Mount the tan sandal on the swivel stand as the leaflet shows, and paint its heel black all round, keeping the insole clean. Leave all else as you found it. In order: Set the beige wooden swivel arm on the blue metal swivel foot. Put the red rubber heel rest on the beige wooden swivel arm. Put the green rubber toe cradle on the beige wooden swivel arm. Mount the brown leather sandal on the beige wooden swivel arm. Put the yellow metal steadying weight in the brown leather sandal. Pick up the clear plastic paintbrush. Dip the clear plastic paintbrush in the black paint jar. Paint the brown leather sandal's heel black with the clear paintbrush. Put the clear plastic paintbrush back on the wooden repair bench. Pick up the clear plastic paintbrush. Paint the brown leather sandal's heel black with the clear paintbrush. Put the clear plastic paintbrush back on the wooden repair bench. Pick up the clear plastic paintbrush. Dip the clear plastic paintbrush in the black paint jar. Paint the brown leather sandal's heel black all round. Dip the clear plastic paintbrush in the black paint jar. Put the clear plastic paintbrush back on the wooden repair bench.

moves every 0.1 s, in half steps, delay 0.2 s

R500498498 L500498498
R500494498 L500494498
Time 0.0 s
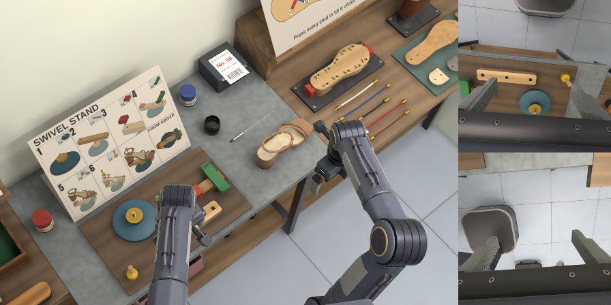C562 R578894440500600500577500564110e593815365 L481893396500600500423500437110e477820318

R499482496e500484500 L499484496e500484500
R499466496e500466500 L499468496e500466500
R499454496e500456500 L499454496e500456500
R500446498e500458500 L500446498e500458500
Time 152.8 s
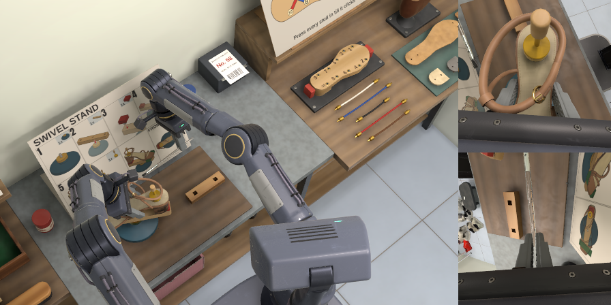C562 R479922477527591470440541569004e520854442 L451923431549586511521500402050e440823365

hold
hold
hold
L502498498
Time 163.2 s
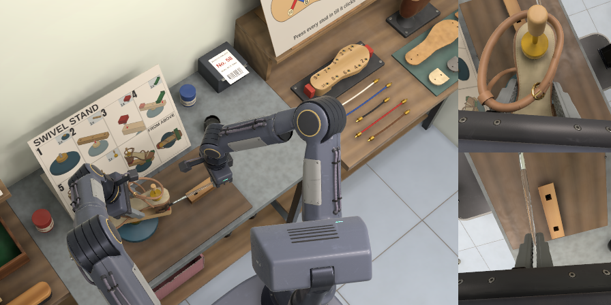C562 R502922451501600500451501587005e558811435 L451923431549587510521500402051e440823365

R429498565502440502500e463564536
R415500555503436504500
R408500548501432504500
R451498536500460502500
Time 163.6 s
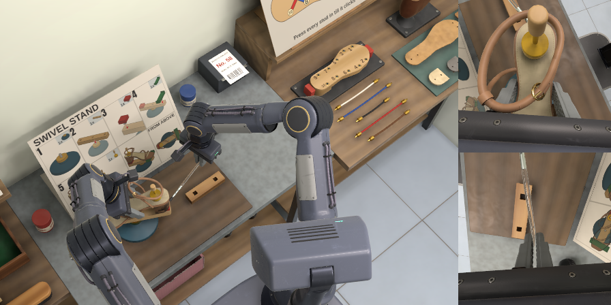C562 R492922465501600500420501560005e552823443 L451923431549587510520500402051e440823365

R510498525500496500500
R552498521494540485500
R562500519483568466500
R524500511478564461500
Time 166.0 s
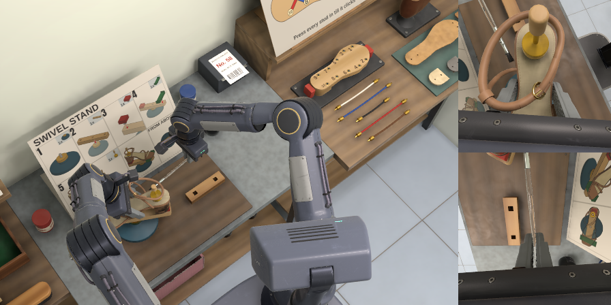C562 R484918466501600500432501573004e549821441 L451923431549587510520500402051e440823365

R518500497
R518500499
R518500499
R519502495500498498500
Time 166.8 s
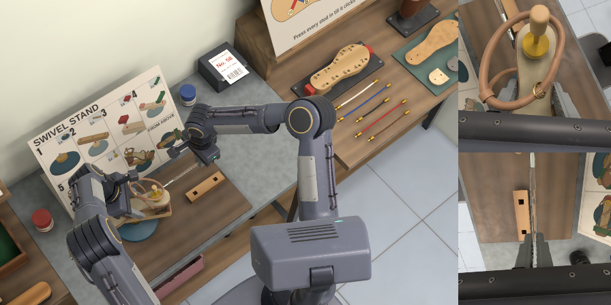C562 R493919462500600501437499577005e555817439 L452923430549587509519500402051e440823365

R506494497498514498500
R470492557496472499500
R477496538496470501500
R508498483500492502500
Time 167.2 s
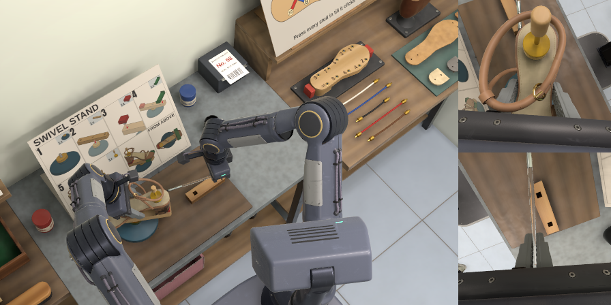C562 R502919452501600502464499593004e558810434 L451923430549587510519500402051e440823365

R523496454502514502500
R527498449500526498500
R528500443500534498500e509478480
R528500433500540498500
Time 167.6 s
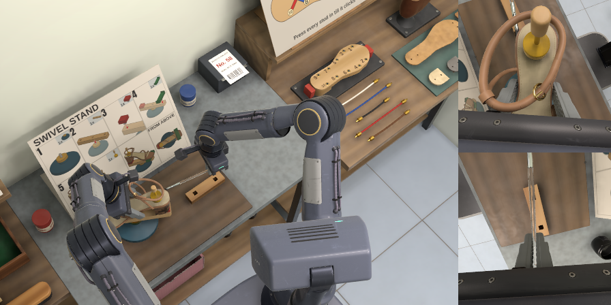C562 R500918456500600501455499589005e558811434 L452923430549587509519500402051e440823365

R523500424498546500500
R516500419498550500500
R509500412498552500500
R501500409498554500500
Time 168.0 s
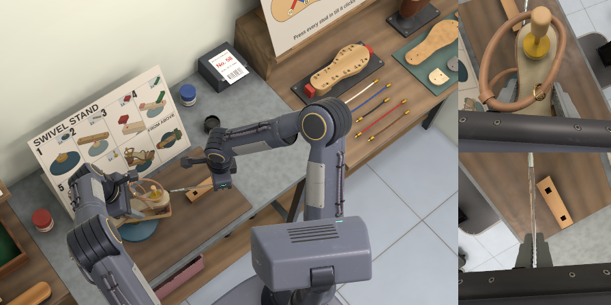C562 R505918445501600501480499598005e559805429 L451923430549587509519500402051e440823366

R490500406498558498500
R480500406498560500500
R466500408498558500500
R454500410498560500500
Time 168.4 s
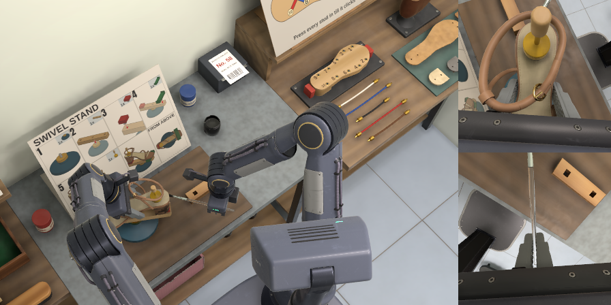C562 R506918426501600501528499596005e555799421 L451923430549587509519500402051e440823366

R438500412500566502500
R439500420500562502500
R487500451
R528500484498492502500
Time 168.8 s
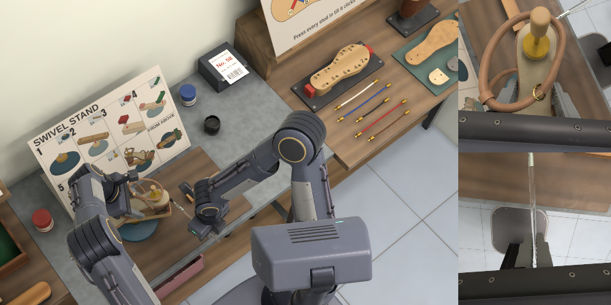C562 R497919408501600500570499572005e541797413 L451923430549587509519500402051e440823366

R528498500498460502500
R505496507500440500500
R490496540502432498500
R488496571500438500500
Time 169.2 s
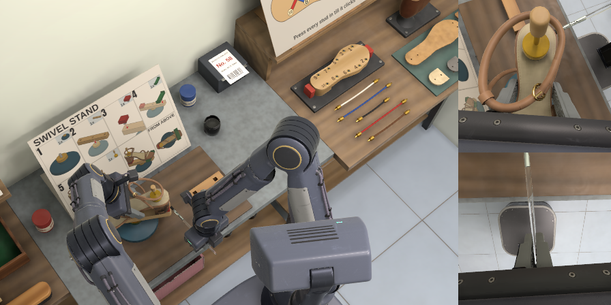C562 R497919402500600499570501571004e541796410 L451923430549587510520500402051e440823366

R503498572500464500500
R515498556
R515498530
R512498512
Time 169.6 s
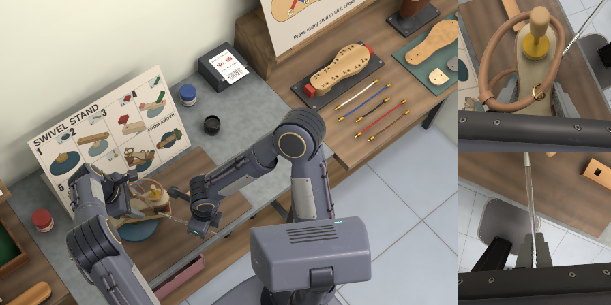C562 R496918413501600499536500593004e545799418 L451923430549587510520500402050e440823366

R511500504
R513500504
R515500504
R516500502
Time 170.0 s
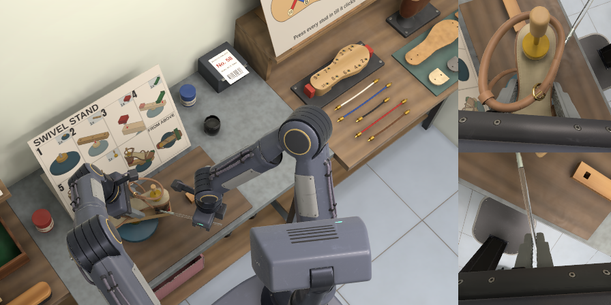C562 R498918417501600500533500594005e548799419 L451923431549587510520500402050e440823366

R516500502e513502504
R518500509502502500500e515502506
R521500531502486502500
R524500553500468500500
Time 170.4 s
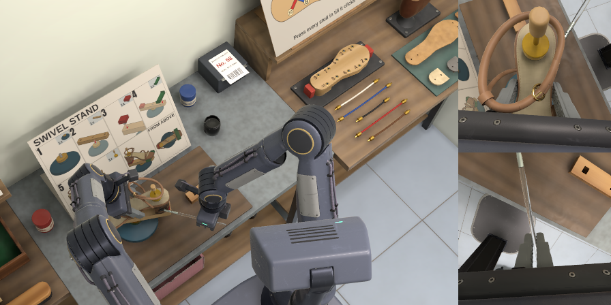C562 R501919417501600500534500594005e550799419 L451923431549587510521500402050e440823365

R520500578500450500500
R515500575502450500500
R505496495502492502500
R495492428502530500500
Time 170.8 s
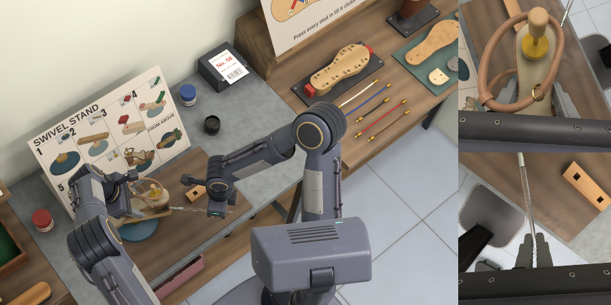C562 R505919428501600499509501600005e556801424 L451923431549587511521500402050e440823365

R493492451502530500500
R500496516500508500500
R505500550500488500500
R506500556502476500500
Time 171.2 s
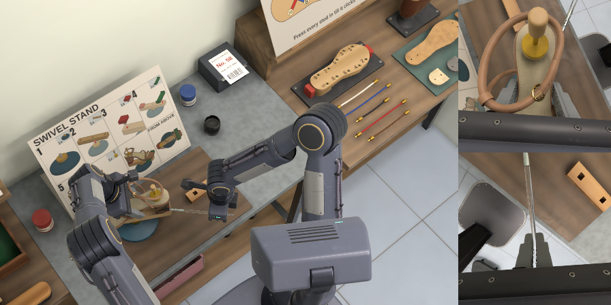C562 R505918423501600501513499599004e555799421 L451923430549587510520501402050e440823365

R503500560502464500500
R500500567500458502500
R493500576500454502500
R484500579502450502500
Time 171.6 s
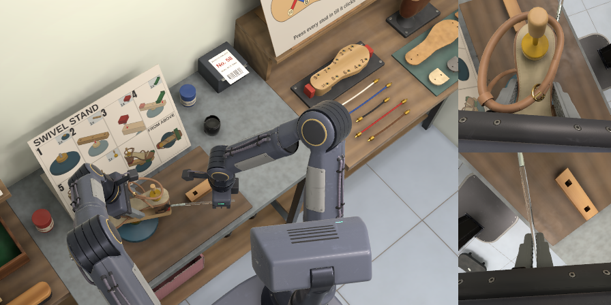C562 R506918434501600500494500600005e559802425 L451923431549587510521500402050e440823365

R474500583502448500500
R464500582502446502500
R455500578502444502500
R442498573502442502500
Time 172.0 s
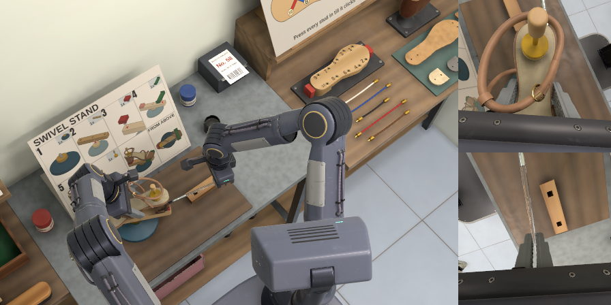C562 R503919450501600500456501590005e560809433 L451923431549587510521500402050e440823365

R433500567502440502500
R418500561501436504500
R409500552500434502500
R415498543502440502500
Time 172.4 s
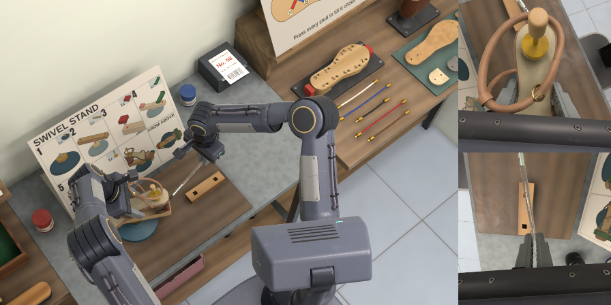C562 R495919464501600500425501566005e555820441 L451923431549587510520500402050e440823365

R466500531
R528502524500510498500e514512510
R560506519489550479500
R555508516480572463500
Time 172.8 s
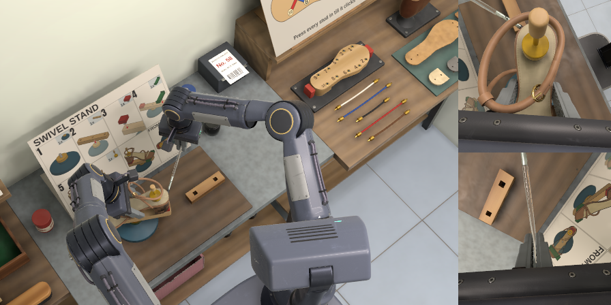C562 R479919476501600501403501526004e545831445 L451923431549587510520500402050e440823365

R513508506478560463500
R479506497479540471500 L500500498
R462506491482528476500
R464504491485522482500
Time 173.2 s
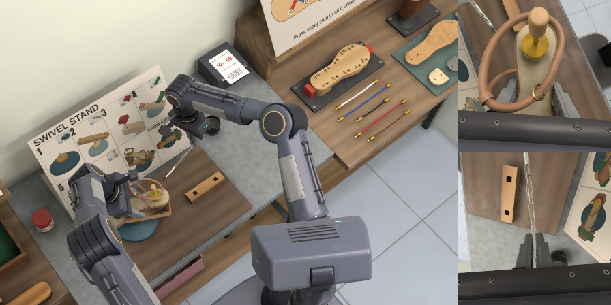C562 R488921480518597486424523560004e539838447 L451923431549587510520500402050e440823365

R476502491490516489500
R491502493495508495500
hold
hold
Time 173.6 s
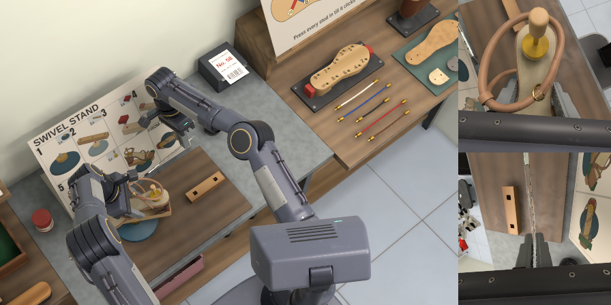C562 R480922478527592471439539569004e523853444 L451923431549586510519500402050e440823365

hold
R513490520510494497500
R527480546521488495500
R542470577535482491500
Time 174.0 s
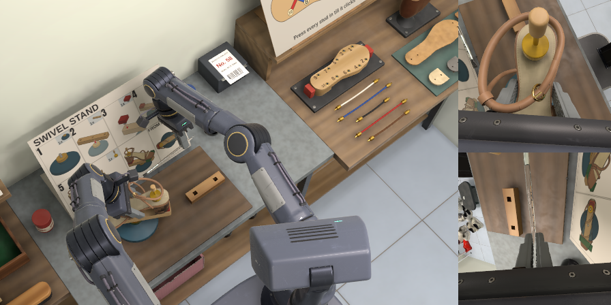C562 R480922478527591470440540569004e521855443 L451923431549587510520500402050e440823365

R551464598545476487500
R554458603551472486500
R556456601553472486500
R554458591550472484500
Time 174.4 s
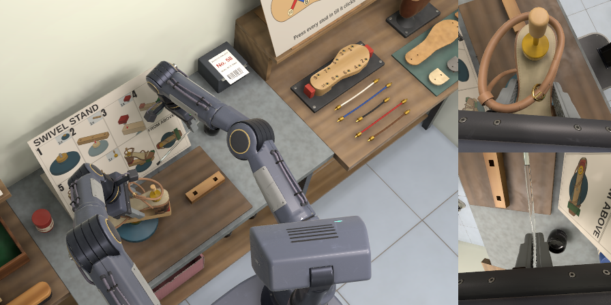C562 R488917493536593495434529569004e523848443 L451923431549587510520500402050e440823365

R553460585552472484500e534448495
R552462577554472486500
R556464575554470486500
R550472565551472486500
